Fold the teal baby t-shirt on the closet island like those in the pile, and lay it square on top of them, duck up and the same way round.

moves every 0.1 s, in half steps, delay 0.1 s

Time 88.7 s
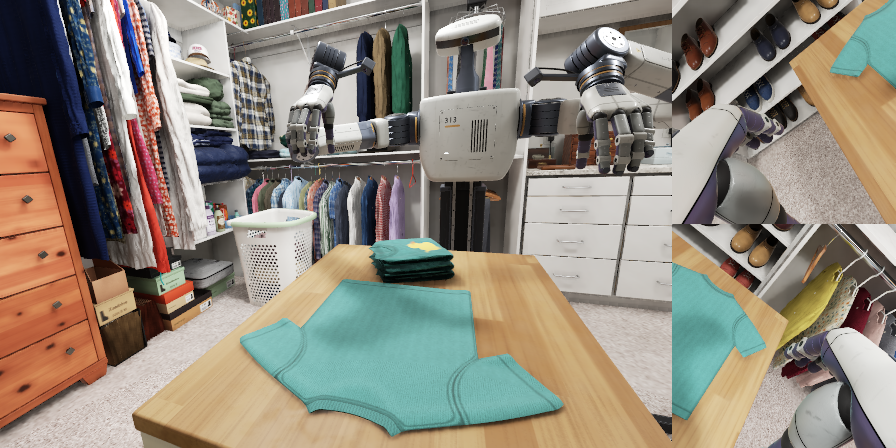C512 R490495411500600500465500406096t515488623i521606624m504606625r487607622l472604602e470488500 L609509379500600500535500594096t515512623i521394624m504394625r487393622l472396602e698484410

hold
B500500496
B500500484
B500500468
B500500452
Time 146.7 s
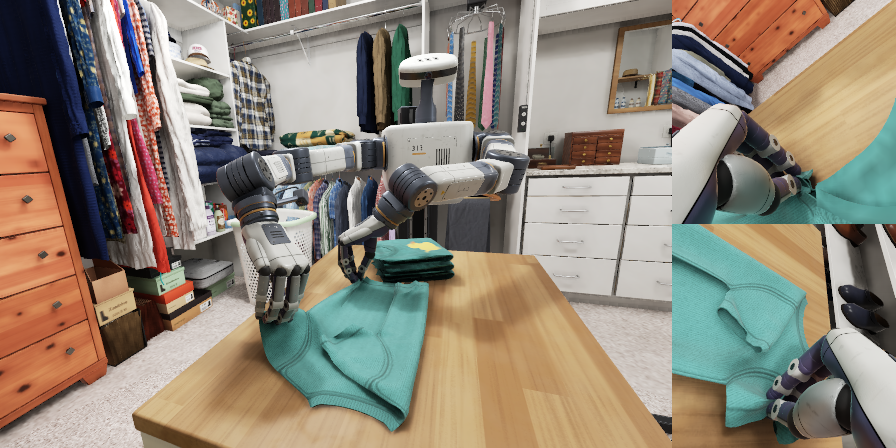C512 R476555349485599492571505430000t515539625i522552626m504550626r487547621l472549609e469504448 L506562399491600497596508472000t515460625i521448626m505452626r487453622l473451609e601514435

R524486491498496507500 L507494496503502506500
R524486491498494507500 L507494496504502507500
R527486491500494506500 L507496496503504509500
R527488491498494507500 L509498495503504509500
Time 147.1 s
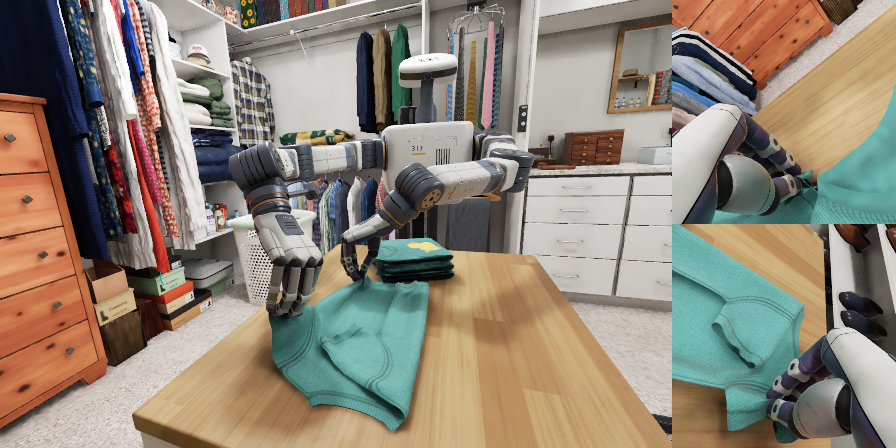C512 R480552348481598491573508432000t515539625i522552626m504550626r487547621l472549609e471502447 L507561399486599499595513471000t515460625i522448626m505452626r487453622l473451609e603514434

R530492491498494507500 L509498497504504507500
R527496491498494507500 L509498497504502507500
R527498491498494507500 L507498496504502507500e513498496
R527498491498496507500 L509498495503502509500e513498493
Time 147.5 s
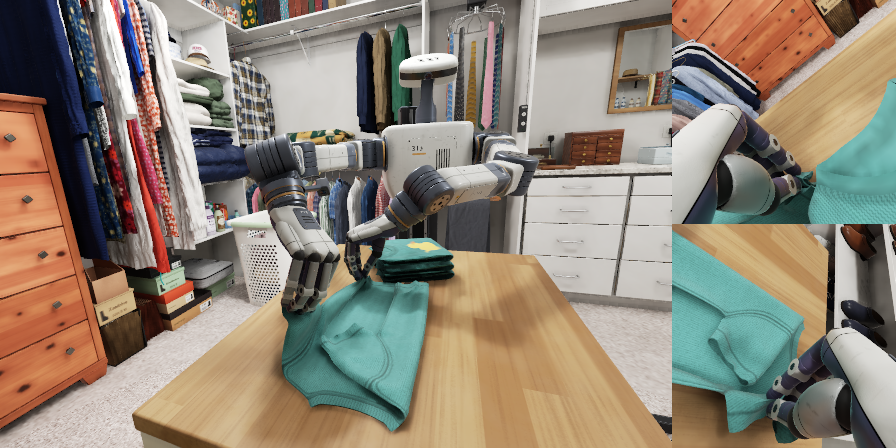C512 R485551346477597489575510435000t515539625i522552626m504550626r487547621l472549609e473501446 L508561398482598501593517469000t515460625i521448626m505452626r487453622l473451609e604516434

R527500491498496507500 L510498493504504507500e509496497
R527502491498494507500 L510500496504504507500e507506499
R527506491498494507500 L507502496503502506500
R527508491498494507500 L507504496503502509500
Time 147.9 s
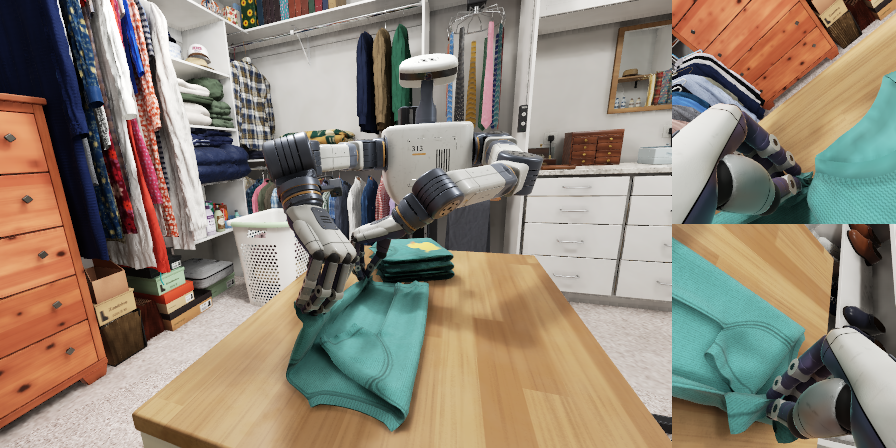C512 R491551344473595487577514438000t515539625i522552626m504550626r487547621l472549609e477501443 L510560397477597504592523467000t515460625i521447626m505452626r487453622l473451609e607516433

R526510492497496506500e513494493 L507504496503502509500e507510499
R526512492497496506500 L509504497504502507500e507508499
R523512492497496506500 L506504497503502506500e504502499
R521516494497494506500 L507506496503502506500e500504497
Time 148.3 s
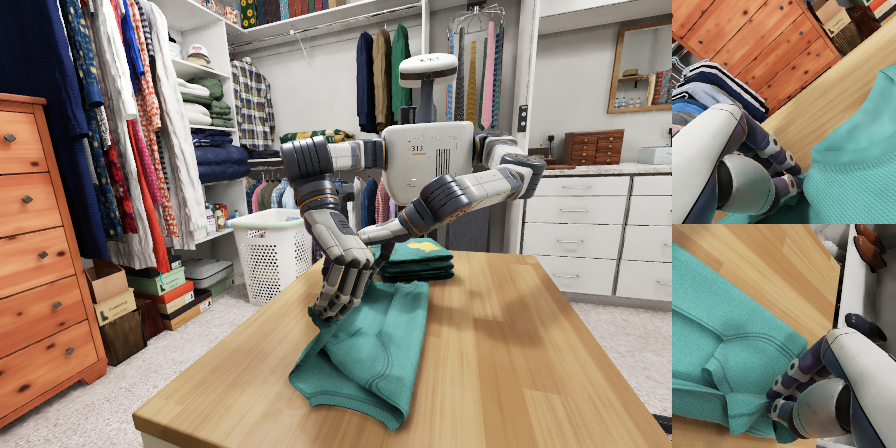C512 R496553342469594485578516440000t515539625i522552626m504550626r487547621l472549609e479500442 L511561397472596506590529467000t515460625i521447626m505452626r487453622l473451609e608517433

R517518495498496507500 L506506495503502506500e500504500
R517520495500496506500 L506506497503502506500
R516520496498496504500 L504506499503502506500
R513520496497496503500 L504506499503502506500
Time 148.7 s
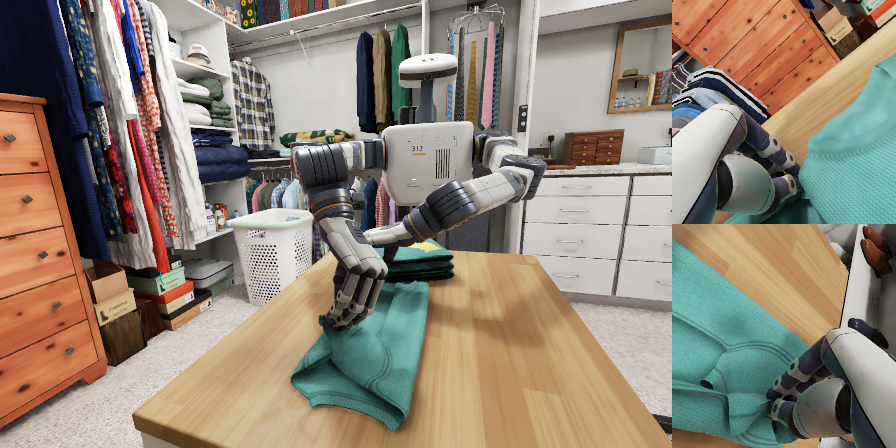C512 R499556341466592483579518441000t515539625i522552626m504550626r487547621l472549609e481501441 L512562396469595508588532466000t515460625i521447626m505452626r487453622l473451609e609518433

R510520496498496504500 L503506497504502504500
R509522497498498504500 L503506500503502503500
R507524499498498504500 L501506499501502504500
R506524500 L501508499
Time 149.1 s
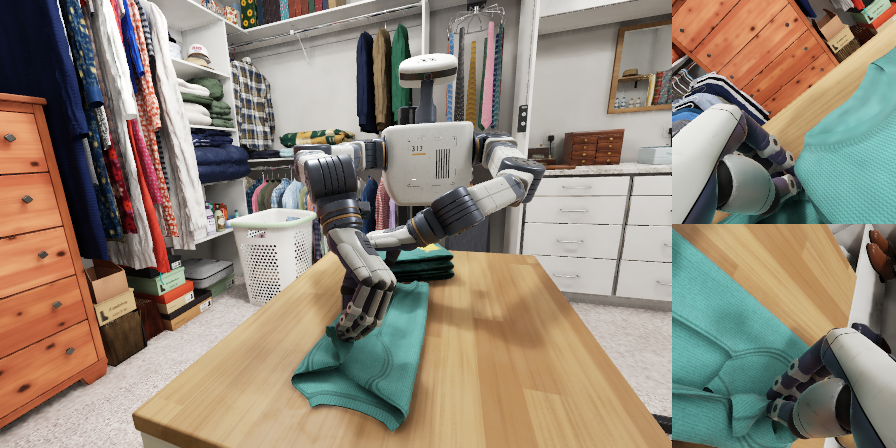C512 R501560340464591481580520443000t515540625i522552626m504550626r487547621l472549609e483504440 L513563396466593510587536465000t515460625i521447626m505452626r487453622l473451609e608520434

R501516499499498501500
hold
R500502500
hold
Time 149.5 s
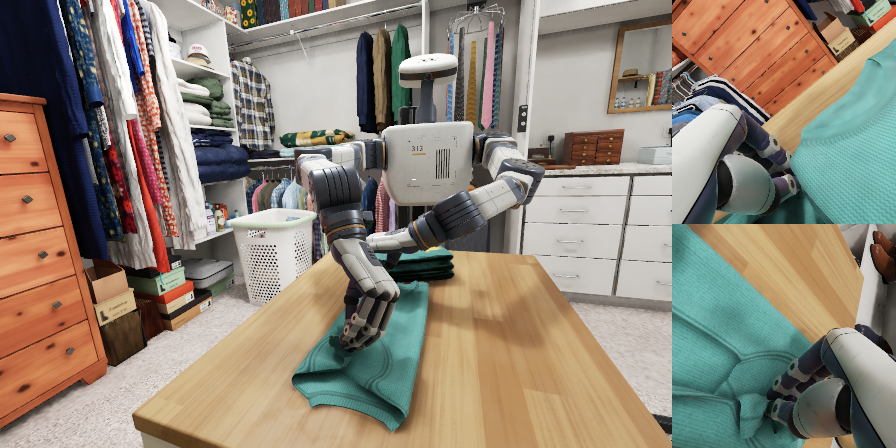C512 R502563340463591480580520444000t515540625i522552626m504550626r487547621l472549609e483505440 L513564396464593510586537465000t515460625i521447626m505452626r487453622l473451609e608521434

hold
R501498499t506546472i497475487r500501500l500501500 L503498500t506456473m501514492l500499500
R503496497t504532483i498487493m500495495r499508502l498507501 L504496499t504468483i498518492m500506495r499495500l499495500
R506494497t501501497i499509499m500515499r499518502l497518502 L506494497501500501500t501493496i499497499m500491499r499485501l497486501
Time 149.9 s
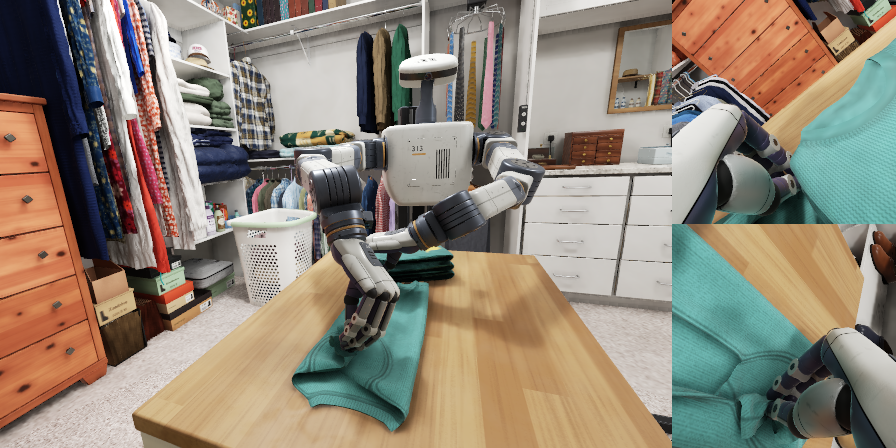C512 R502563340463591480580520444000t515540625i522552626m504550626r487547621l472549609e483505440 L513564396465593510586537465000t515460625i521447626m504452626r487453622l473451609e608521434

R504496499t500477500i500524500m500525500r498532501l500530500 L506492497t500513499i500490498m500485500r500482500l499483500
R504496499t500470500i500527499m501523499r501523500 L506492497t500517500i500486498m500481500r500487500l501483500
R504494499t499471500i500522499m501518499r502512498 L504492499t500520501i501485499m500485500r501491499l502492499
R506494497t499488499i500508499m500509499r502505498l502506499 L506492497t500509501i500491501m500493500l501495499
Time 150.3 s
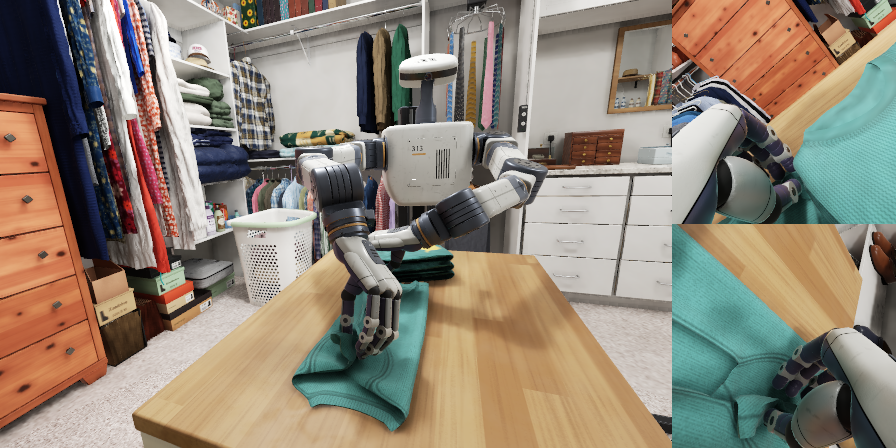C512 R503562340463591480580520444032t516525625i521572626m504571626r486575623l471576610e483504440 L514562395464593511586538465013t515467624i521439625m504438625r487436622l471435610e609520434

R504492499t500498500 L506492497t500502500i500498501
R503486500499500496500i500498501m500501501 L503486497499500496500l500498500
R501474501496498490500 L499480501497498491500t500498500
R500468503495498483500i500499500 L497472503495496489500
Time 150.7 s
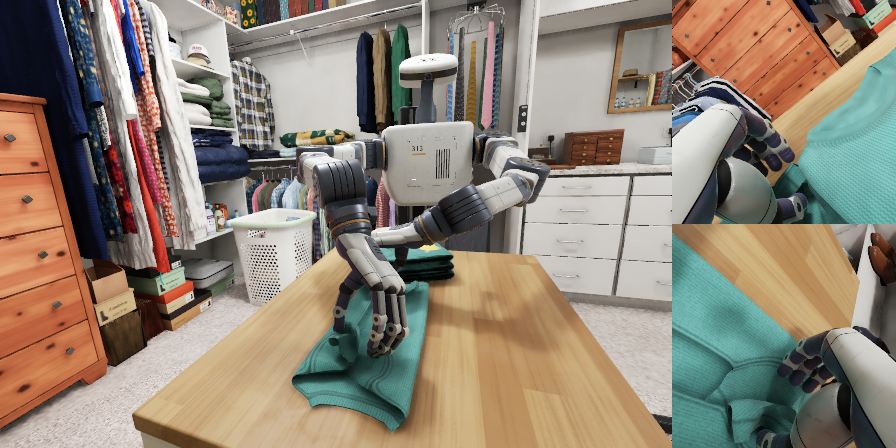C512 R504560340465591479581518444051t515513624i521580625m504580625r488580621l473582609e483504440 L515560395465593511587536465029t515476624i521431626m504431625r488432621l472429609e610518433

R500466503492498480500 L497472503495494486500
R499470501492498477500 L499472501493492484500
R496476501492498477500 L496476501495492483500
R491480503491500476500 L494480503493494481500
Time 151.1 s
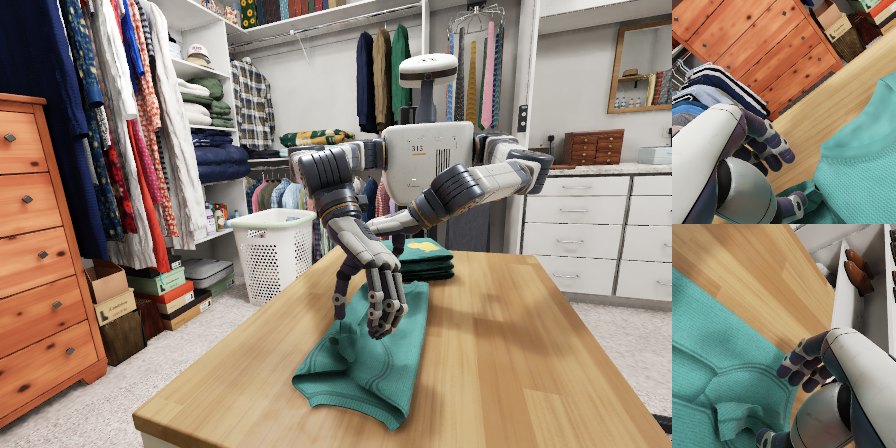C512 R504553340478594474583504445051t515514624i521579625m504580626r488580621l473582609e477504443 L515555395474596506591526468028t515474624i521431626m504431625r488432621l472429609e612512431

R490484504492500474500 L489480503493494481500
R486486505492500474500 L486484505493494481500e477456502
R484488504491500476500 L481488507493494481500e474460508
R484492504491500476500e475516518 L481490507492494483500
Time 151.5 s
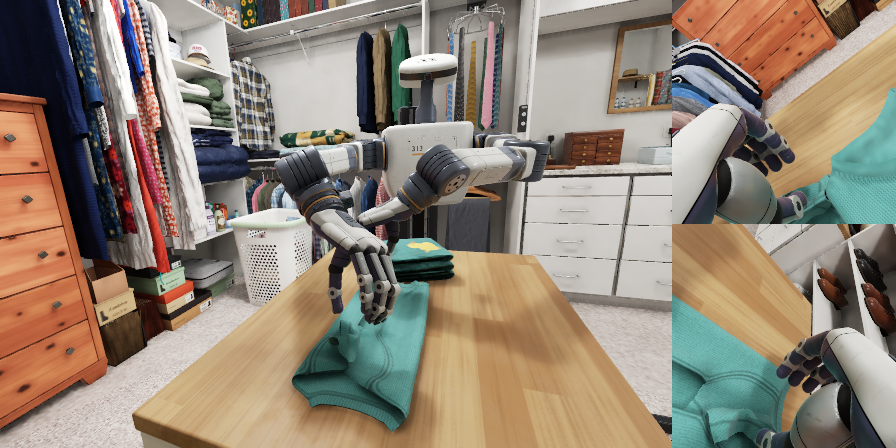C512 R503550340494595469582488445051t515514624i521579625m504580626r488580621l473582609e472508447 L513552396486599501595513471028t515474624i521431626m504431625r488432621l472429609e607504432

R484494504492498477500 L480494508493494484500
R486496502493498481500 L481494507495496489500
R487498501495500486500 L484498507496496490500
R492500500496500490500 L490498504
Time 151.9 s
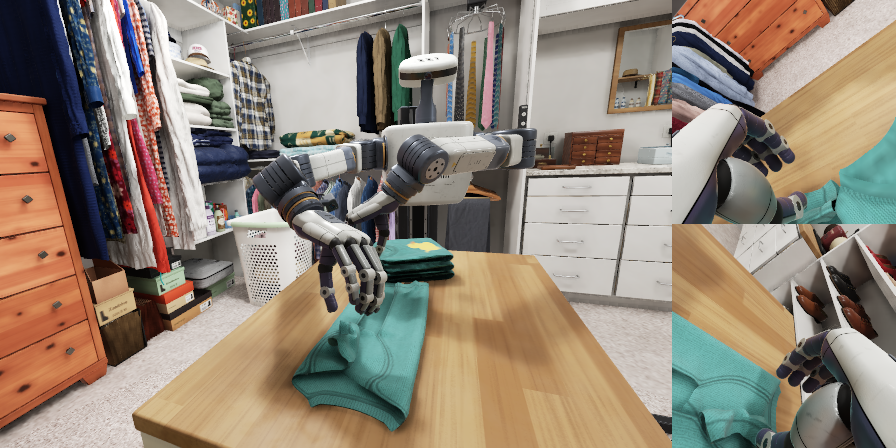C512 R501549341506593464581475446051t515514624i521579625m504580626r488580621l473582609e469510449 L510550397495600497596504474028t515474624i521431626m504431625r488432621l472429609e603501433

hold
hold
hold
hold
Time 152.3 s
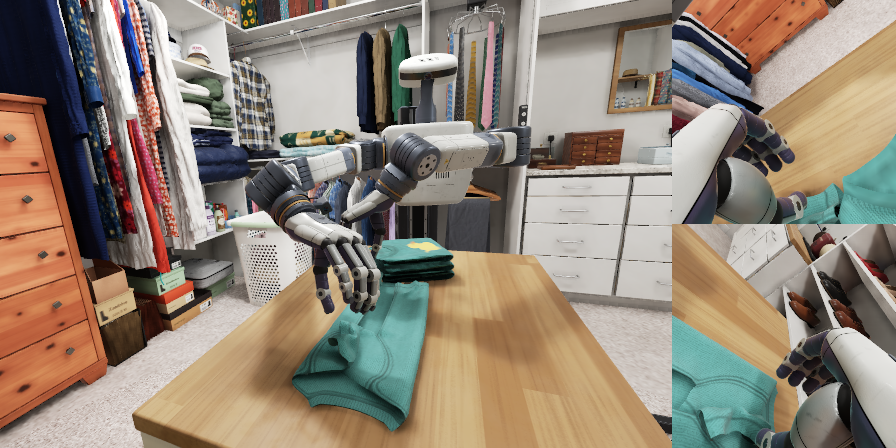C512 R500549341510592463579470447051t515514624i521579625m504580626r488580621l473582609e468512450 L509550397498600496597501475028t515474624i521431626m504431625r488432621l472429609e601500434

R499502501 L501504499499500496500
R496504501 L504506499497498494500
L507508499497496491500
R496504501 L510510496497494491500
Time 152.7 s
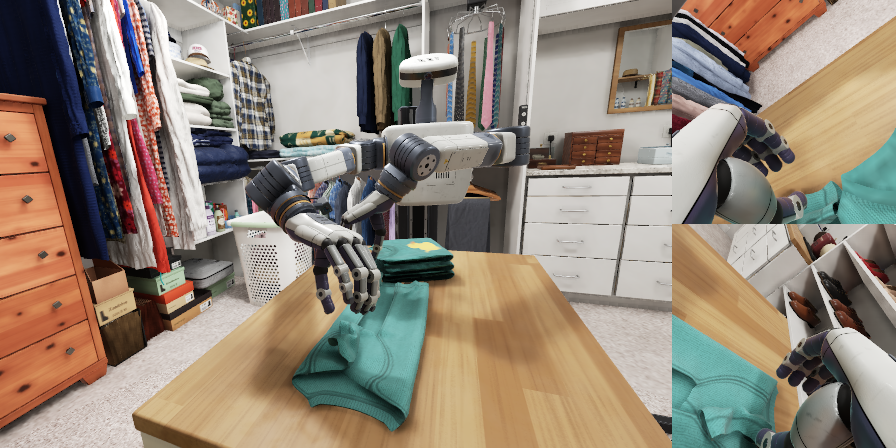C512 R499549341510592463579470447051t515514624i521579625m504580626r488580621l473582609e468512450 L509551397500600495597499475028t515474624i521431626m504431625r488432621l472429609e600500434

R496504501 L510512496497494491500
R493506501 L513514496496494490500
R493506501 L514516495496494490500
R494508503 L516516493496494490500
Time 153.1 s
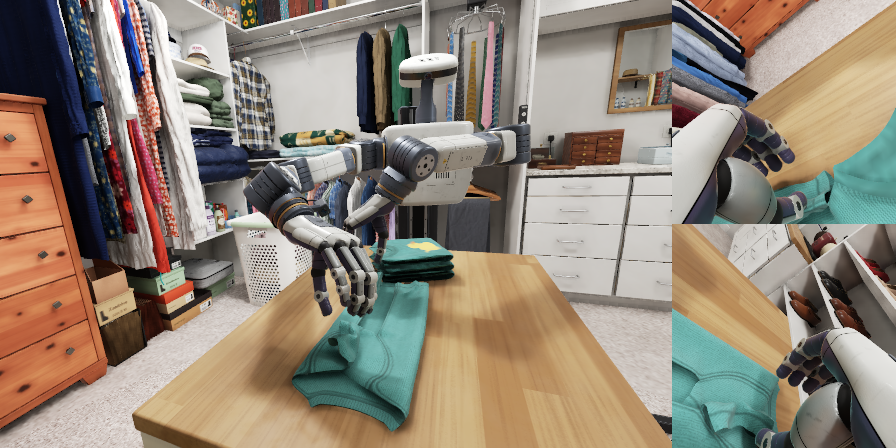C512 R498550341510592463579470447051t515514624i521579625m504580626r488580621l473582609e468512450 L512553396506600493597493479028t515474624i521431626m504431625r488432621l472429609e601499434

R496508501 L516518493497496491500e506510497
R496508501500502500500 L516518493496498493500e509512497
R497508500 L519520493e511516495
R497510500 L520520492
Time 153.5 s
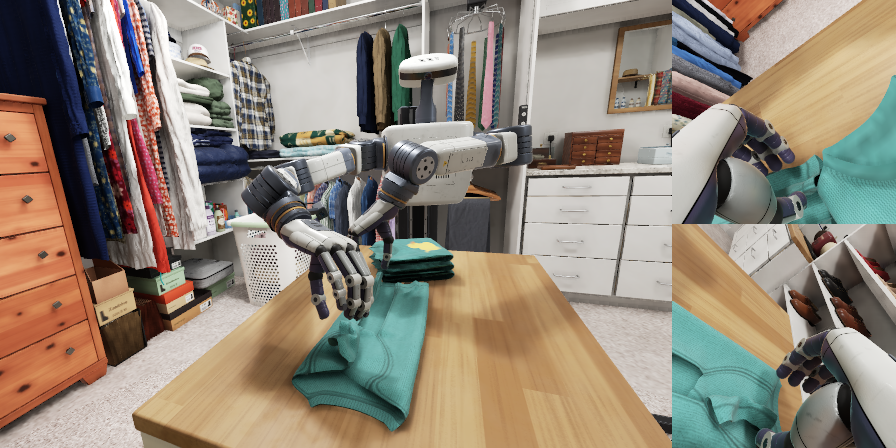C512 R497551341510592463579470447051t515514624i521579625m504580626r488580621l473582609e468513451 L515556395512599491597486482028t515474624i521431626m504431625r488432621l472429609e602500434

R497510500 L520520492
R500510500 L517520495
R499510501 L516520496
R499510501 L514518495
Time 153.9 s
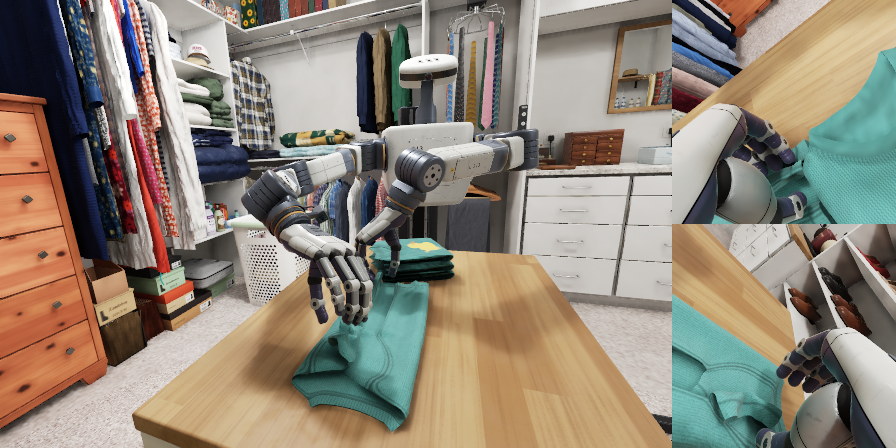C512 R497553341510592463579470446051t515514624i521579625m504580626r488580621l473582609e468514451 L519560394513599490597486482028t515474624i521431626m504431625r488432621l472429609e605502432

R497510500 L511516495
R499510499 L509514495
R499510499 L506510497
R500510500 L503502500
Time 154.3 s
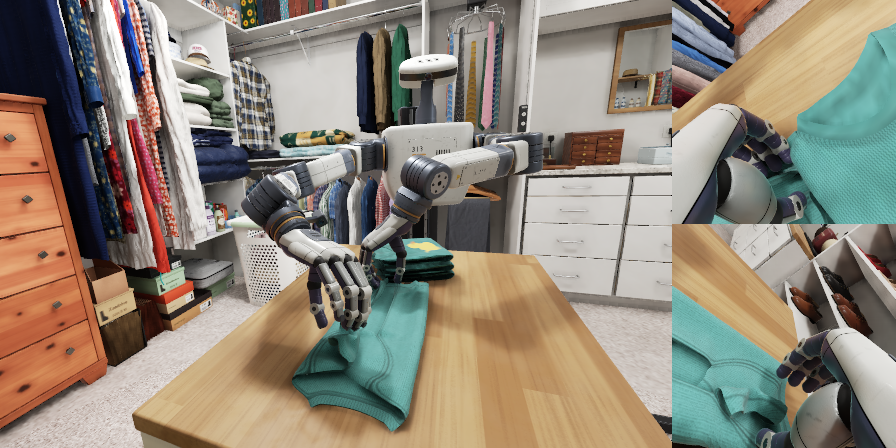C512 R497555341510592463579470446051t515514624i521579625m504580626r488580621l473582609e468515451 L521564393513599490597486482028t515474624i521431626m504431625r488432621l472429609e607504432

R499510501 L500492500e504506502
R500510500 L501482499
R500510500 L501474499
R500510500 L503470500
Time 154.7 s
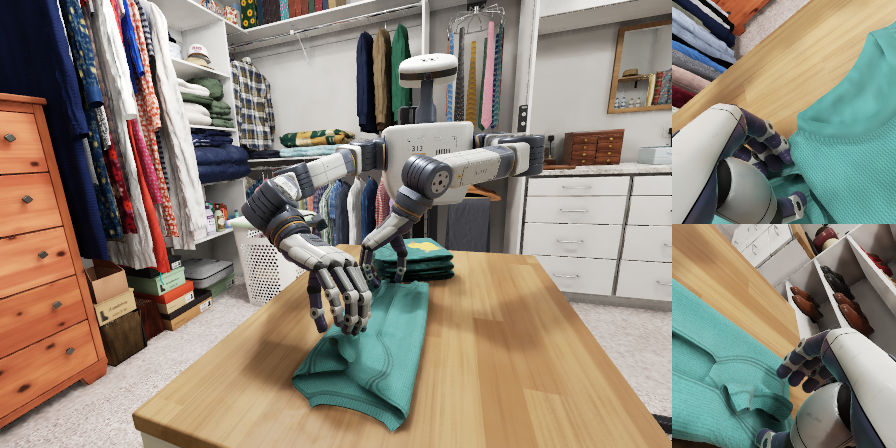C512 R496557341510592463579470446051t515514624i521579625m504580626r488580621l473582609e468516451 L521562393513599490597486482028t515474624i521431626m504431625r488431621l472429609e608505432

R500508500 L503468500
R500506500 L504468499500498500500
R500506500 L506466497501496501500
R501506499 L511464497501496504500
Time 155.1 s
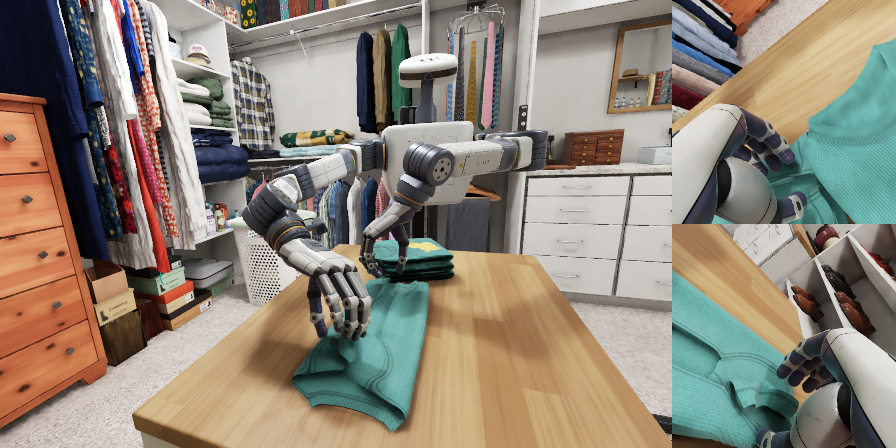C512 R496559342510592463579470446051t515514624i521579625m504580626r488580621l473582609e469517451 L522556392513599490597486483028t515474624i521431626m504431625r488432621l472429609e609501431

R509504497 L517464498501494507500
R519502493 L523464498501492510500
R523500492 L530464499501490510500
R523500492 L535464500501492510500
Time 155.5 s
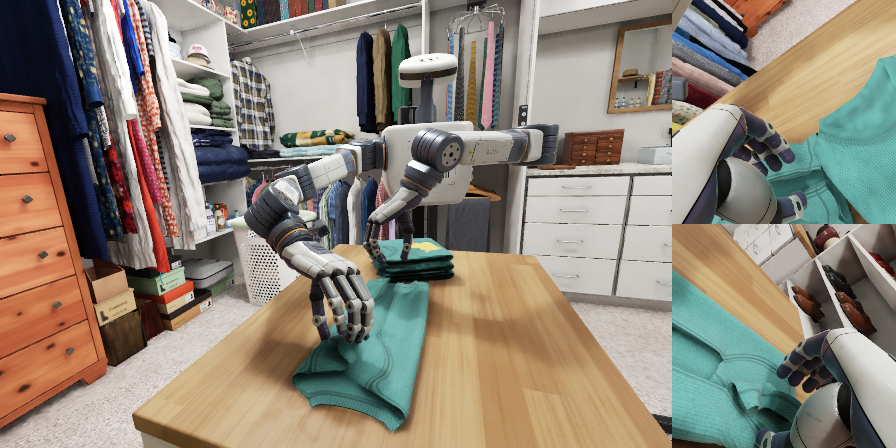C512 R499560341510592463579470446051t515514624i521579625m504580626r488580621l473582609e470517450 L525549392508599492599491487028t515474624i521431626m504431625r488431621l472429609e618499429

R520500492 L538466500501492510500
R523500492 L540466498503492509500e560486496
R523500492 L541470497503490509500e554482496
R523500492 L540472495501490507500
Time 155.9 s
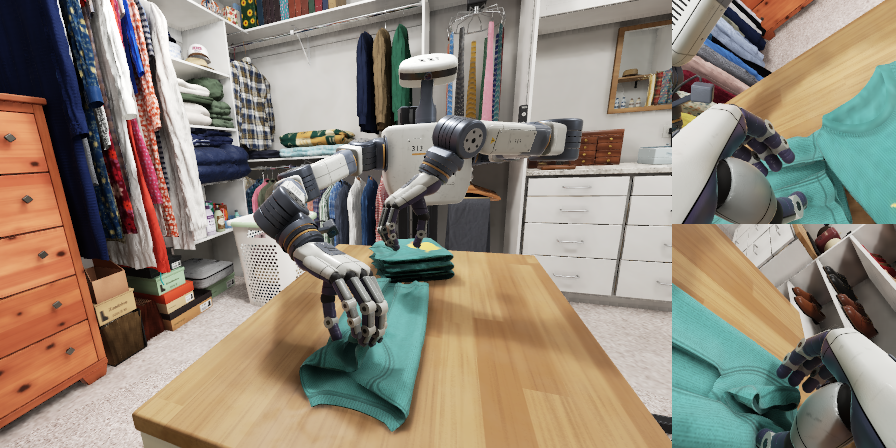C512 R502560339510592463579470446051t515514624i521579625m504580626r488580621l473582609e472517449 L532543392503600492600496492028t515474624i521431626m504431625r488432621l472429609e626497428

R523500492 L540476495501490504500
R523500492 L540476495501490501500
R523500492e510492493 L541476494503488500500
R523500492499502501500 L541476494503488500500
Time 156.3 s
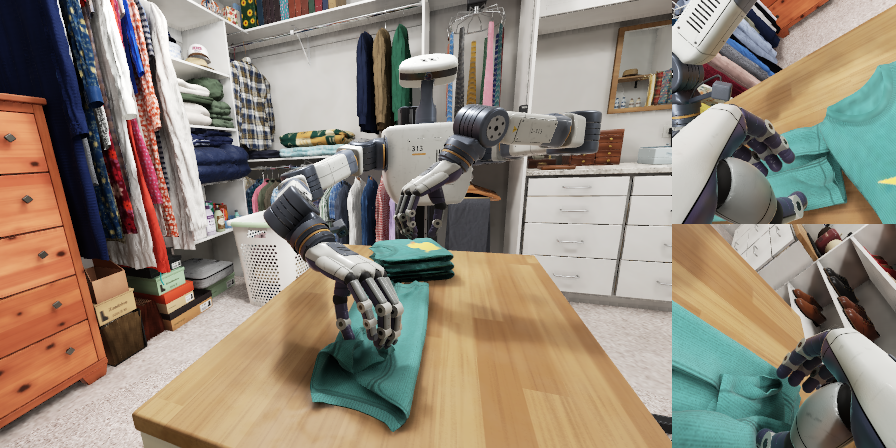C512 R507560338510592463579470446051t515514624i521579625m504580626r488580621l473582609e474517447 L539538391500600493600500499028t515474624i521431626m504431625r488432621l472429609e636494428

R524500494 L543476493503490500500
R524502494499504501500 L545478493503490500500
R524500494 L545478493503490500500
R524500494499504501500 L547480491503488500500
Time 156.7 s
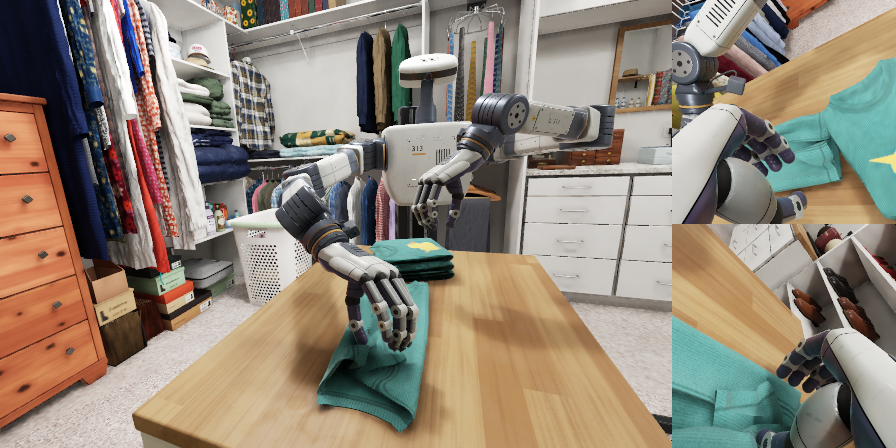C512 R511560337508592462578470445051t515514624i521579625m504580626r488580621l473582609e475516446 L548533390500600495600500506028t515474624i521431626m504431625r488432621l472429609e644492429

R524500494499504501500 L544480491503490500500
R521502494499504501500 L546482490503490500500e538482511
R521502494 L546482490501490499500e534486509
R523502495499504501500 L546484490501490499500e535490511
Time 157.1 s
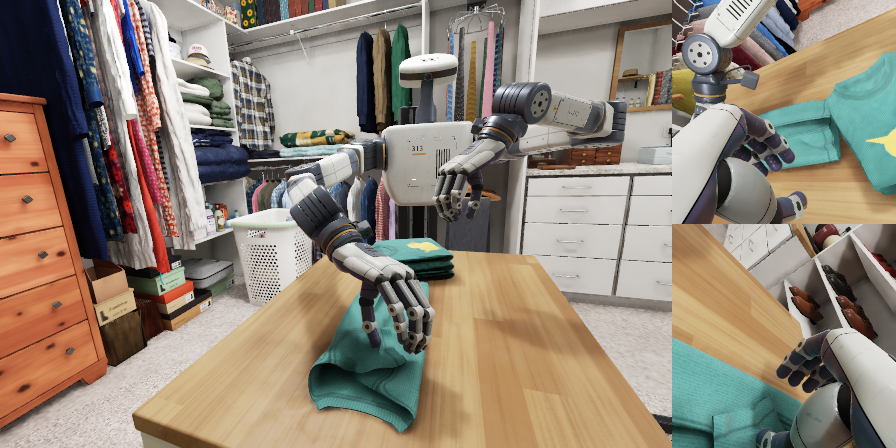C512 R516560335507592461577471443051t515514624i521579625m504580626r488580621l473582609e477516445 L557529389500600497599500514028t515474624i521431626m504431625r488432621l472429609e651490431

R524502494 L547486491503490500500e535494511
R526500495499504501500 L546488490501490501500
R520486498 L546490490501490501500
R517470500 L543490490501492499500
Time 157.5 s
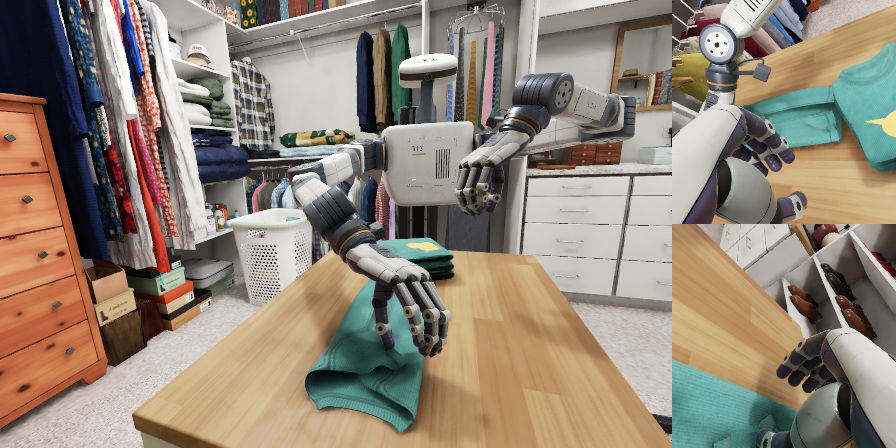C512 R521560334505592460576471442051t515514624i521579625m504580626r488580621l473582609e479515444 L567526386500600498598500521028t515474624i521431626m504431625r488432621l472429609e660488434

R511456506503506500500 L543490490501492499500
R511452512510512502500 L541492491501492499500
R511452520514518503500e486434500 L541494491501492501500
R512454524517522503500 L538496491501492501500
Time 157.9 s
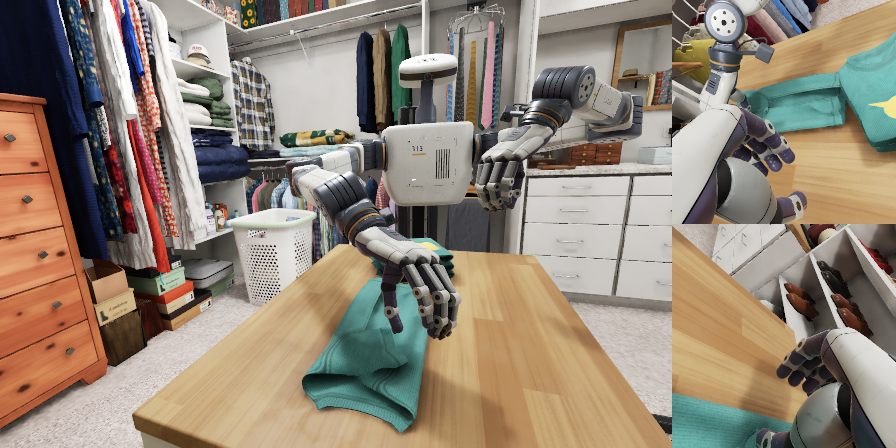C512 R523553335503593462574472438051t515514624i521579625m504580626r488580621l473582609e477510444 L574524385501600498596500526028t515474624i521431626m504431625r488432621l472429609e664488435

R508458531517524503500 L537496490503492500500
R506464533518524502500 L533498491501494499500
R503474533516520502500 L530498491501494499500
R501482530513518502500 L527500494500496500500e515496508
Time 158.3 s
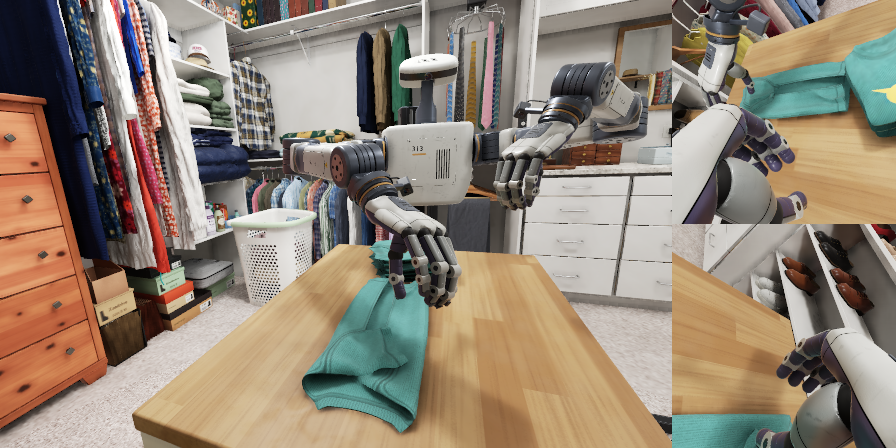C512 R525545341496596473564481425051t515514624i521579625m504580626r488580621l473582609e475497445 L581524383500600500595500531028t515474624i521431626m504431625r488432621l472429609e669488437

R499490520 L518500496
L507500499
hold
R500500497501500499500
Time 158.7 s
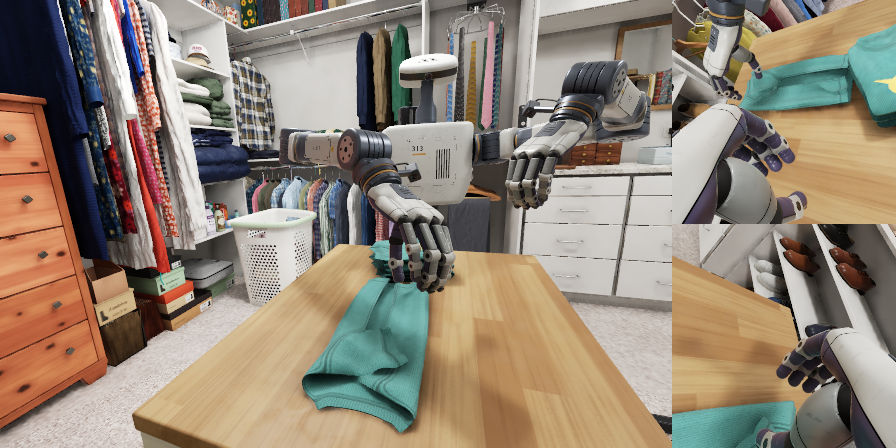C512 R525543345493597478558486420051t515514624i521579625m504580626r488580621l473582609e473493446 L585523382500600500594500533028t515474624i521431626m504431625r488432621l472429609e671488439

R501500499
hold
R499500501
R494500503 L494500500 B500500502
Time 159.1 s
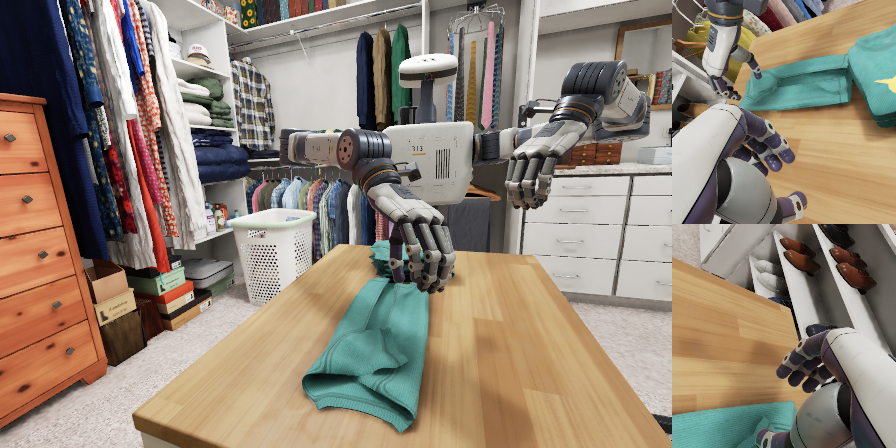C512 R525543345494598479558486419051t515514624i521579625m504580626r488580621l473582609e473493446 L585524382500600500594500533028t515474624i521431626m504431625r488432621l472429609e671488439

R487500504500502500500 L489500500 B500500504
R483500505 L484500498500502500500 B500500507
R476500506500504500500 L482500498500504500500 B500500509
R470500509500506500500 L477500499500506500500 B500500511
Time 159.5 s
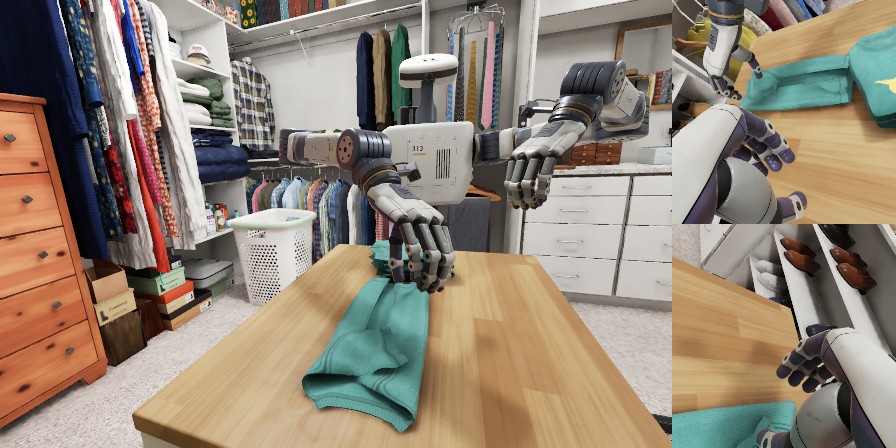C512 R525543345494598479558486420051t515514624i521579625m504580626r488580621l473582609e473493445 L585524382501600500594500533028t515474624i521431626m504431625r488432621l472429609e670488439

R463500510500506500500 L472500499500506500500 B500500513
R459500512500506500500 L466500499500506500500 B500500515
R453500514500506500500 L462500497500506500500 B500500516
R451500516501508501500e471494522 L459500497500508500500 B500500518
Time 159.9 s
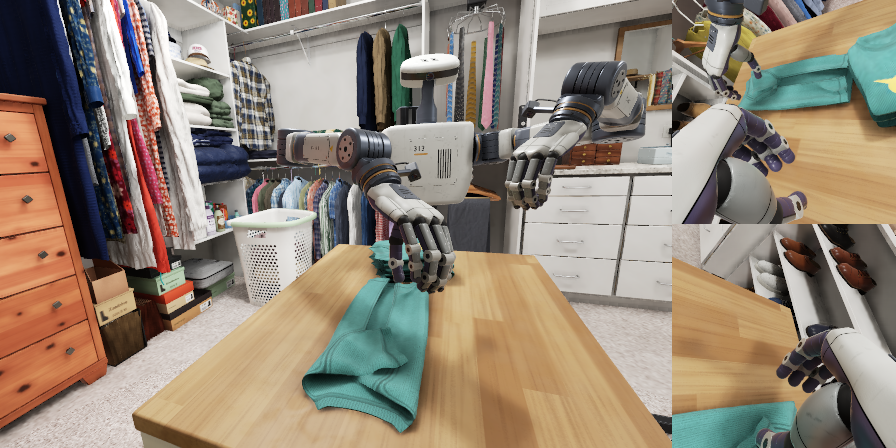C512 R525543345494598479558486420051t515514624i521579625m504580626r488580621l473582609e471493445 L585524382501600500594499533028t515474624i521431626m504431625r488432621l472429609e669488440

R446500515500508500500e468490525 L455500499500508500500 B500500520
R443500518500508500500 L455498499500508500500 B500500521
R439502519500510500500 L450498500500510500500 B500500522
R436500519500510500500 L448500497500510500500e458498485 B500500523
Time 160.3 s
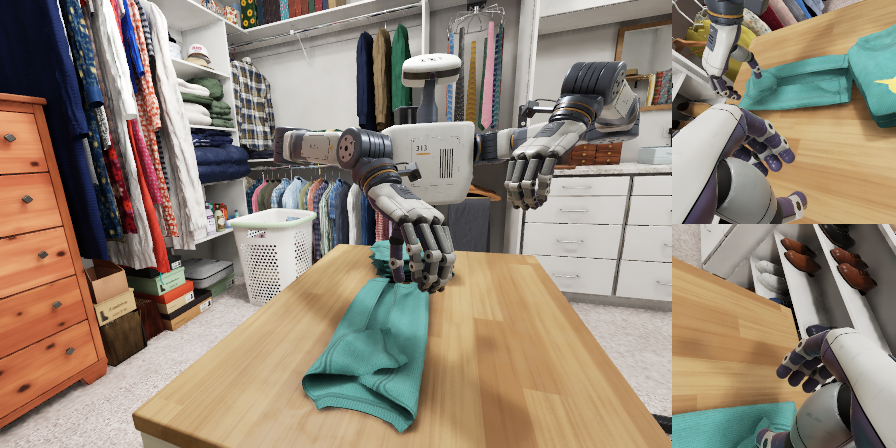C512 R525543345493598479558487420051t515514624i521579625m504580626r488580621l473582609e470492444 L585524382501600500594499533028t515474624i521431626m504431625r488432621l472429609e668488442

R433500519500510500500 L445502497500510500500e454494483 B500500524
R431500521500510500500 L446500498500510500500 B500500525
R431500521500512500500 L445498500500512500500 B500500525
R431500521500512500500 L443500498500510500500 B500500525
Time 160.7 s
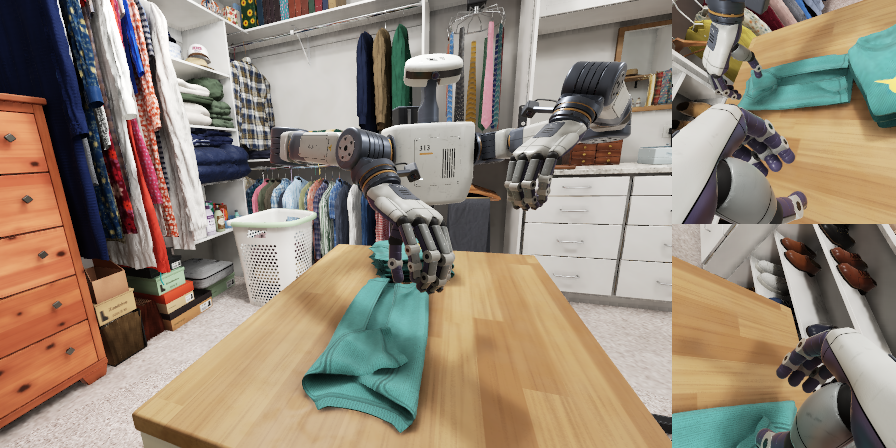C512 R524543345494597479558486420051t515514624i521579625m504580626r488580621l473582609e468492443 L585524382501600500594499533028t515474624i521431626m504431625r488432621l472429609e665488445

R431500521500510500500 L443502498500510500500 B500500525
R431500521501510501500 L445500497500510500500 B500500525
R434500521501510501500 L446500498499510501500 B500500525
R436500519500510500500e466496534 L446500498499510501500 B500500524
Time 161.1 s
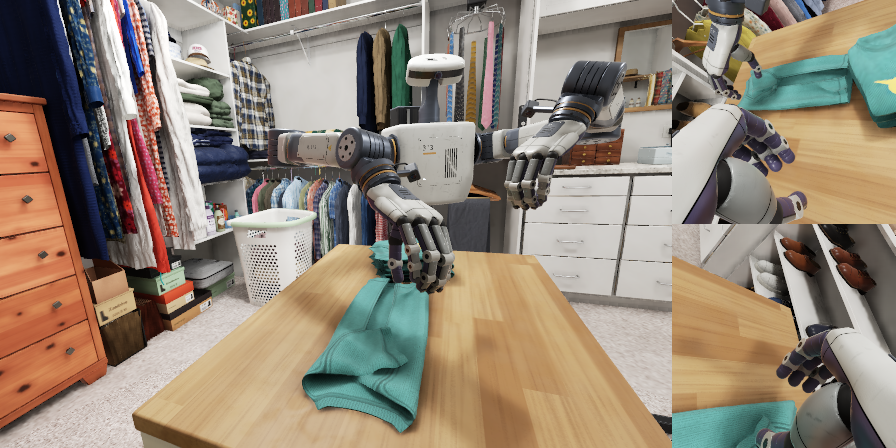C512 R524543345493597479558487420051t515514624i521579625m504580626r488580621l473582609e467493442 L585524382501600500594499533028t515474624i521431626m504431625r488432621l472429609e662488447

R436500519500510500500 L449500499500510500500e452494487 B500500523
R440500518500510500500 L449500499500510500500 B500500522
R443500518500508500500 L452500499500510500500 B500500521
R446500515500508500500 L458500499500508500500 B500500519
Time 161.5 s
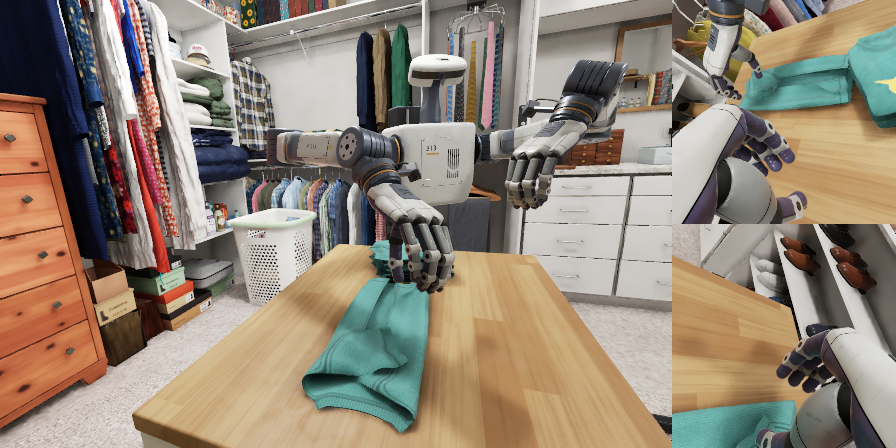C512 R524543345493597479558487419051t515514624i521579625m504580626r488580621l473582609e466493442 L585524382500600500594500533028t515474624i521431626m504431625r488431621l472429609e658488450

R450500514500508500500 L462500497500508500500 B500500518
R457500513500508500500 L463500499500506500500 B500500517
R461500512500506500500 L466500499500506500500 B500500514
R466500510500504500500 L473500498500504500500 B500500512
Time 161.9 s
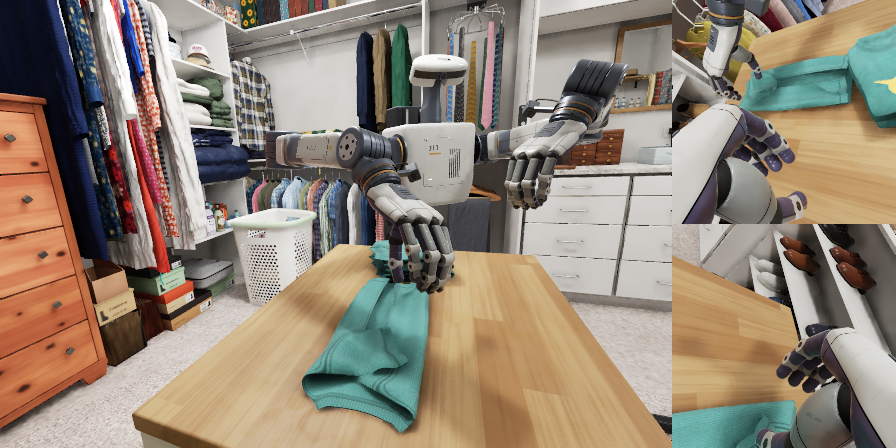C512 R525543345493597479558486419051t515514624i521579625m504580626r488580621l473582609e465495441 L585524382500600500594500533028t515474624i521431626m504431625r488431621l472429609e655488452

R471500508500504500500 L477500499500504500500 B500500510
R479500506 L483500500500504500500 B500500508
R484500504500502500500 L487500501 B500500506
R489500503 L493500498 B500500504
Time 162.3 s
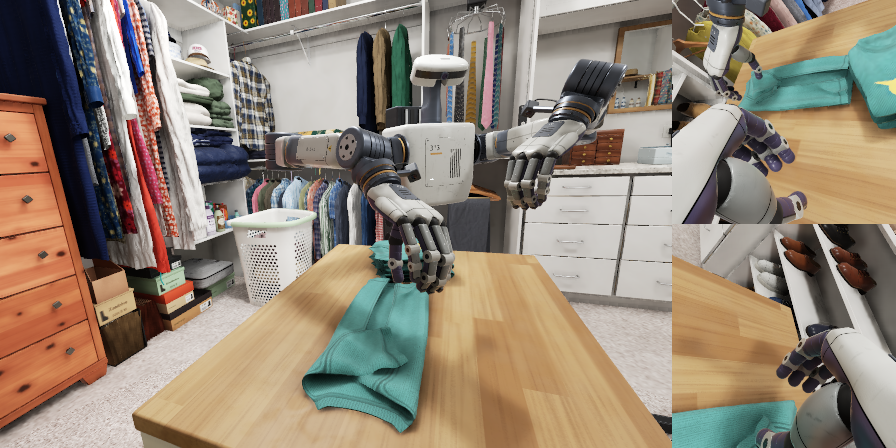C512 R524543345493597479558486420051t515514624i521579625m504580626r488580621l473582609e465495441 L585524382500600500594500533028t515474624i521431626m504431625r488432621l472429609e653489454

hold
hold
hold
R498500507501506499500t500505500i500495500m500495500r500495500l499496500
